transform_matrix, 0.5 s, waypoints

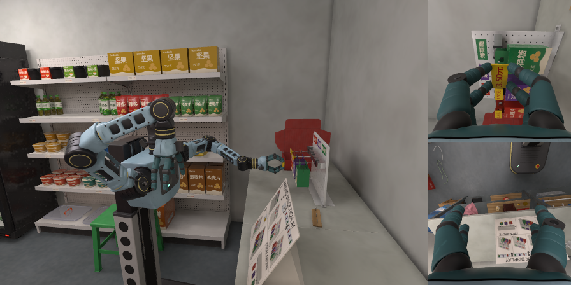R 303 -365 397, 0 0 -100, 0 100 0, 112, tips 19 -66 131, 19 66 131, -19 66 131, -19 -66 131. L 632 370 213, 99 10 3, 3 0 -100, 23, tips 19 19 131, 19 -19 131, -19 -20 131, -19 19 131. Base. Camera 659 -1043 701, -28 93 -25, 96 28 -4
right matrix: -1.000 0.000 -0.002 0.303 0.000 1.000 0.001 -0.365 0.002 0.001 -1.000 0.397; gripper: 0.112; thumb: 0.019 -0.066 0.131; index: 0.019 0.066 0.131; middle: -0.019 0.066 0.131; ring: -0.019 -0.066 0.131
left matrix: 0.095 0.034 0.995 0.632 -0.995 -0.003 0.095 0.370 0.006 -0.999 0.033 0.213; gripper: 0.023; thumb: 0.019 0.019 0.131; index: 0.019 -0.019 0.131; middle: -0.019 -0.020 0.131; ring: -0.019 0.019 0.131
base: 0.000 0.000 0.000

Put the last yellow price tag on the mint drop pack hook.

right matrix: -1.000 0.000 -0.003 0.303 0.000 1.000 0.001 -0.365 0.003 0.001 -1.000 0.397
left matrix: 0.096 0.033 0.995 0.669 -0.995 -0.003 0.096 0.373 0.006 -0.999 0.033 0.215; gripper: 0.007; thumb: 0.019 0.005 0.126; index: 0.019 0.004 0.121; middle: -0.019 0.002 0.121; ring: -0.019 -0.002 0.122
